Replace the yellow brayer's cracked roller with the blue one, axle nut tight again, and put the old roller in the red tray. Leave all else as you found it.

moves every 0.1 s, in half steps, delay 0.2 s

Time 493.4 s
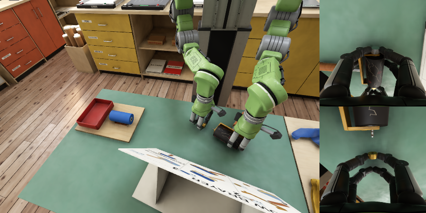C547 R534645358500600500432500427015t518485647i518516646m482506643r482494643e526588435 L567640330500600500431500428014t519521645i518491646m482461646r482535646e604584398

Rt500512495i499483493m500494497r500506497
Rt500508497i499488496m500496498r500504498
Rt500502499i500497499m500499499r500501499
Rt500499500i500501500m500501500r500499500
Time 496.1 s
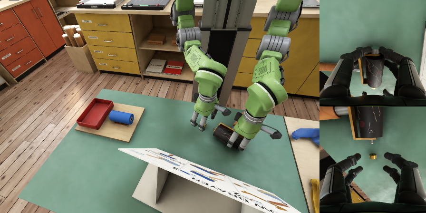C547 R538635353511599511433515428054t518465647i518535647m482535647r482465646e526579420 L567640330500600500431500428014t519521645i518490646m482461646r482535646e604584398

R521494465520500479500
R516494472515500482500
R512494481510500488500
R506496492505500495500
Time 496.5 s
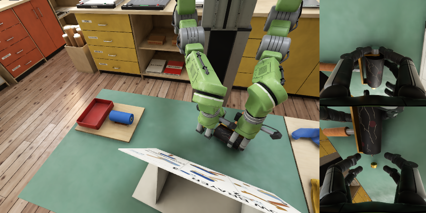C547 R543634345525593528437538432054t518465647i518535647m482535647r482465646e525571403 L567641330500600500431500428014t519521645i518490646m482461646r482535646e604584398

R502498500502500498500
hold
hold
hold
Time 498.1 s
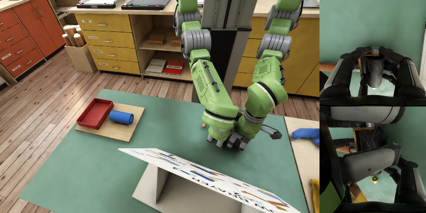C547 R553640339529590532439543434054t518465647i518535647m482535647r482465646e529572396 L567640330500600500431500428014t519521645i518491646m482461646r482535646e604583398

hold
Lt499477491i500533480m500514498r500487498
Lm500485500r500515501
hold
Lt500477490m500485499r500515500
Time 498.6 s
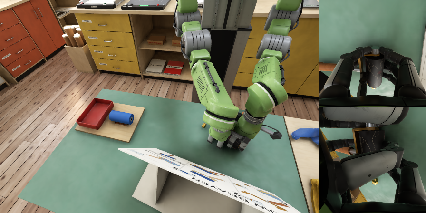C547 R553640340529590531439543434054t518465647i518535647m482535647r482465646e529572396 L567640330500600500431500428015t519521646i518491646m482460646r482536646e604583398

Lm500485498r500515499
Lm500491499r500507499
Lm500495501r500503500
hold
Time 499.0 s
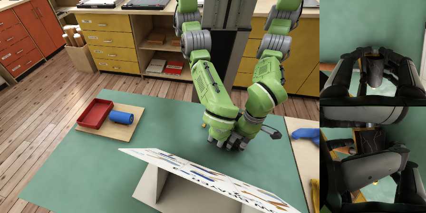C547 R553640340530590531439543434054t518465647i518535647m482535647r482465646e529572396 L567640330500600500431500428015t518521646i518491646m482442646r482553646e604582398

hold
Rt500505500i500495500m500495500r500505500 Lm500497500r500498500
hold
Rt500505500i500495500m500495500
Rt500506500i500495500m500495500r500505500
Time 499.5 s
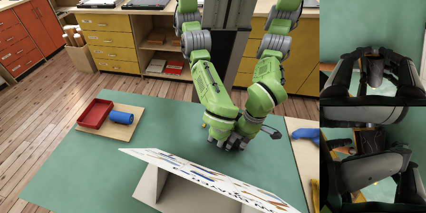C547 R553640340530590531439543434050t518467647i518533647m482533647r482467646e529572396 L567640330500600500431500428015t518521646i518491646m482438647r482554646e604582398

Rt500506498i500491498m500491498r500508498
Rt500518494i500475492m500475492r500525492
Rt500528489i500461483m500461484r500538484
Rt500530488i500458480m500458481r500541481
Ri500458481r500540482
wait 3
L504502499
L509500494
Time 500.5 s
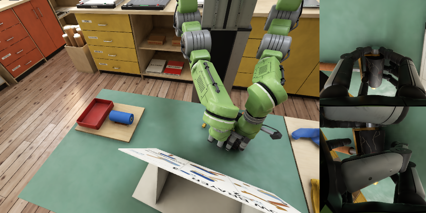C547 R553640340529590532439543434042t518471646i518529646m482529646r482471646e529572396 L567640330500600500431500428015t518521646i518491646m482436646r482553646e604582398

L514500489
L518500482
L529500473
L541500464
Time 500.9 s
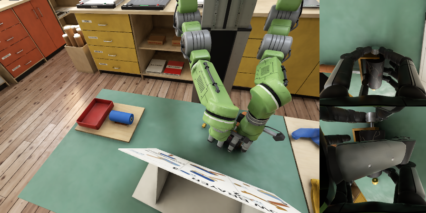C547 R553640340530590532439543434042t518472646i518529646m482529646r482471646e529572396 L569640328500600500431500428015t518521646i518491646m482436646r482553646e604582397

L548500459
L552500456
L549498454
L546498459
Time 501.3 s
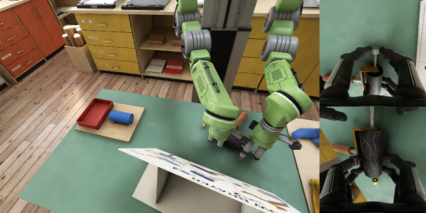C547 R553640339530590531439543434042t518471646i518529646m482529646r482471646e529572396 L579641319500600500431500428015t518521646i518491646m482436646r482553646e606581391

L538498467
L524498478
L514496489
L509496494
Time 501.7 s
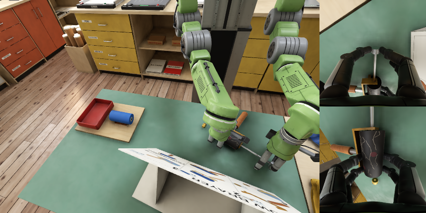C547 R553640339529590532439543434042t518471646i518529646m482529646r482471646e529572396 L587641311500600501431500428014t518521646i518491646m482436646r482553646e608579386

L505498497
hold
hold
hold
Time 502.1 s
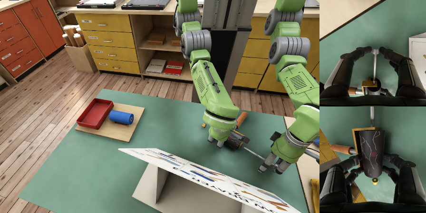C547 R553640339529590532439543434042t518472646i518529646m482529646r482471646e529572396 L588641310500600500431500428014t518521646i518491646m482436646r482553646e609579385

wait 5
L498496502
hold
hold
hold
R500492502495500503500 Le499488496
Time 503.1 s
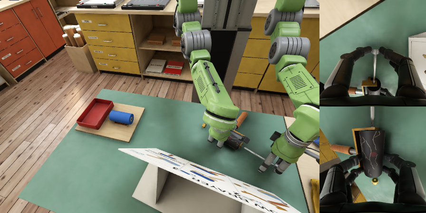C547 R553640339529590532439543434042t518472646i518529646m482529646r482471646e529572396 L588641310500600500431500428014t518521646i518491646m482436646r482553646e609579385

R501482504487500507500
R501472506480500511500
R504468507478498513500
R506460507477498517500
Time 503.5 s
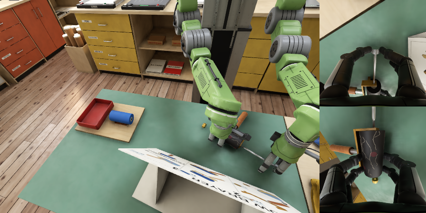C547 R553637340525594524437534431042t518472646i518529646m482529646r482471646e530573402 L588641310500600500431500428014t518521646i518491646m482436646r482553646e609577385

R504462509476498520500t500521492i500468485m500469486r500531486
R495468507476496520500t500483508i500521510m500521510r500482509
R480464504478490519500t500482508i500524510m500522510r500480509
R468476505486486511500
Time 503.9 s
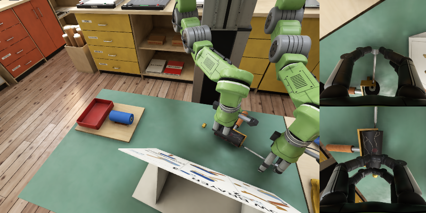C547 R553629340511599506435512425000t518490641i518504638m482505639r482493639e532574412 L588641310500600500431500428014t518521646i518491646m482436646r482553646e609577385

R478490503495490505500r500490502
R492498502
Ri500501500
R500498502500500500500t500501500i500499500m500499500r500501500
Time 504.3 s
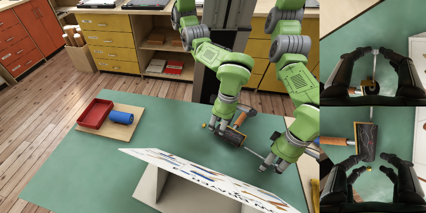C547 R549626340505600500440503420036t518474647i518526647m482525647r482474647e531575415 L588640310500600500431500428014t518521646i518491646m482436646r482553646e609577385

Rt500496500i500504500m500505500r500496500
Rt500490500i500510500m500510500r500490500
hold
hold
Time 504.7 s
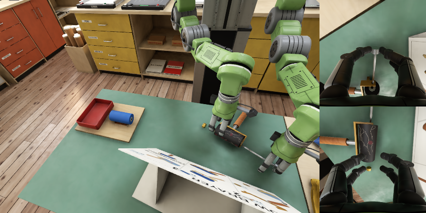C547 R549626340505600500440503420042t518471647i518529647m482529647r482471647e531575416 L588641310500600500431500428014t518521646i518491646m482436646r482553646e609577385

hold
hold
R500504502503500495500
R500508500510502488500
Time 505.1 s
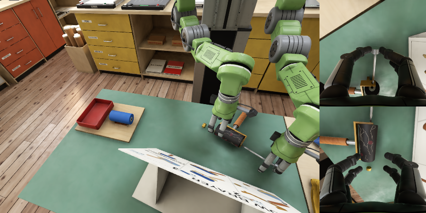C547 R549626340505600500440503420055t518464647i518535646m482535647r482465646e531575415 L588641310500600500431500428014t518521646i518491646m482436646r482553646e609577385

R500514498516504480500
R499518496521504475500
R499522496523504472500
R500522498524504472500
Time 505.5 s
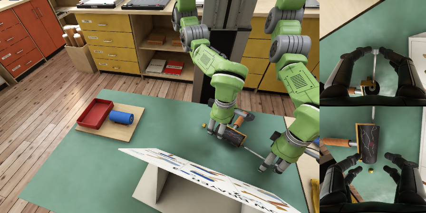C547 R549629340518598511440520423055t518464647i518536646m482535647r482465646e529573410 L588641310500600500431500428014t518521646i518491646m482436646r482553646e609577385

R504524501519504475500
R507524503513504483500
R509524504506502490500
R510522506
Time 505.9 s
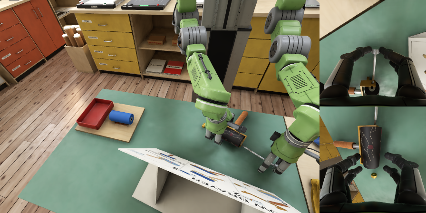C547 R551635340536590524443542429055t518464647i518536646m482535647r482465646e526571402 L588641310500600500431500428014t518521646i518491646m482436646r482553646e609577385

R510518506
R508512506500500500500
R505506505
hold
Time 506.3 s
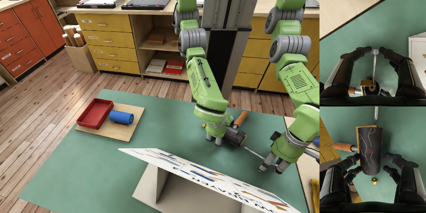C547 R553639340537589525444543429056t518464647i518536646m482535647r482464646e526573401 L588640310500600500431500428014t518521646i518491646m482436646r482553646e609577385

R500500502
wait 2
R501500504t500505500i500496500m500496500r500504500
Rt500506500i500495500m500495500r500509500
Rm500495500r500505500
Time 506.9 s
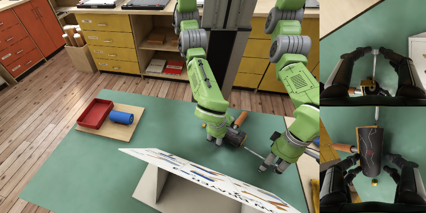C547 R553639341537589525444543429054t518465647i518535647m482535647r482464647e527573402 L588641310500600500431500428014t518521646i518491646m482436646r482553646e609577385

Rt500500499i500495500m500495500r500499500
Ri500495500m500495500
Rt500508498i500493498m500492498r500509498
Rt500520495i500477493m500476492r500526493
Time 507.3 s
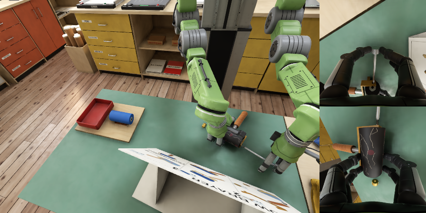C547 R553639341537589525444543429048t518467647i518531647m482530647r482466647e527573402 L588641310500600500431500428014t518521646i518491646m482436646r482553646e609577385

R501498504t500531489i500463484m500463483r500541484
Rt500532487i500459481m500459480r500543481
Rt500531488
Rr500541482
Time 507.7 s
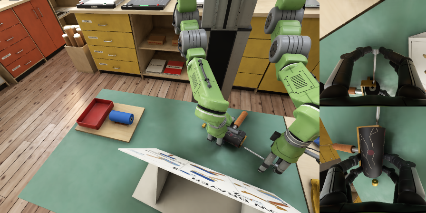C547 R553639341537589525444543429042t518471646i518529646m482528646r482470646e527573402 L588641310500600500431500428014t518521646i518491646m482436646r482553646e609577385

hold
R498498502502500500500
R498498500507500496500
R498496498517500492500e495492460 Le499498496
R498496498524498487500
R497496497529498483500
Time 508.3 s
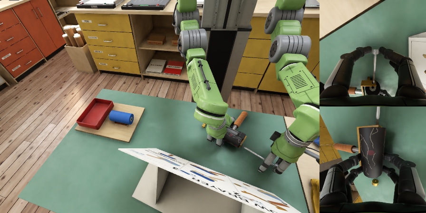C547 R553639341540586531445549432042t518471646i518529646m482528646r482470646e526572398 L588640310500600500431500428014t518521646i518491646m482436646r482553646e609577385

R497496497531498485500
R499494496529498485500
R500492498522498489500
R498492500513500493500
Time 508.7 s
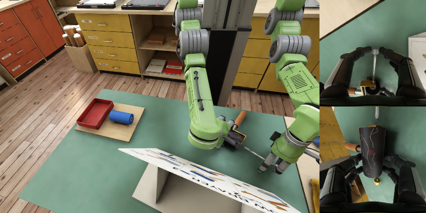C547 R553639340549571550454570446042t518471646i518529646m482528646r482470646e524564381 L588641310500600500431500428014t518521646i518491646m482436646r482553646e609577385

R498494500507500496500
R498492502507500496500
R500490502502500500500e500524502
R500490502497500503500e503538522
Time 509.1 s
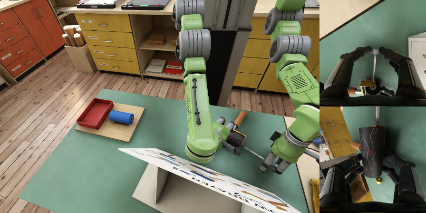C547 R553638340551564557457576452042t518471646i518529646m482528646r482470646e522561373 L588640310500600500431500428014t518521646i518491646m482436646r482553646e609577385

R502488510493500506500
R503484512492500508500
R503484512492500508500
R501478506488500511500
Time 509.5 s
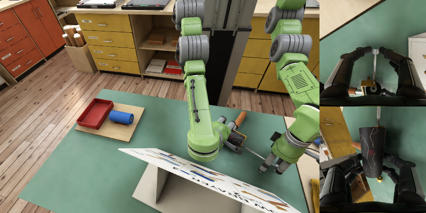C547 R553636340548569554454572449042t518471646i518529646m482528646r482470646e524569380 L588641310500600500431500428014t518521646i518491646m482436646r482553646e609576385

R501470506481500517500
R502460508476498520500
R500454508474498522500
R477460507479488517500
